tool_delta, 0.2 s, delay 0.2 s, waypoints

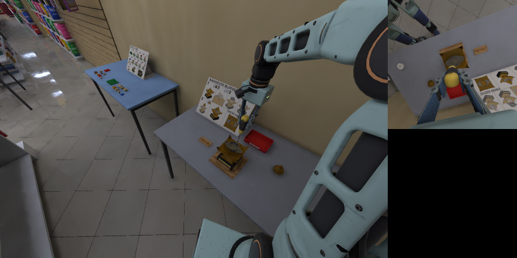R 228 414 446, 0 100 0, -67 1 74, 31. Base. Camera 750, 0 72 70, 100 0 0

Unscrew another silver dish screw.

R498482500500500603491 B500500500
